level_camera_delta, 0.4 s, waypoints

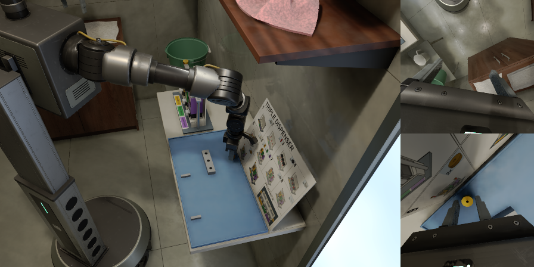R 153 1065 903, 1 100 0, -29 0 -96, 37. L -591 681 1483, 0 100 0, -88 0 47, 110. Camera 1941, 1 72 69, 100 -1 0

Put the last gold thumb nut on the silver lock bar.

R499511499 L500500500
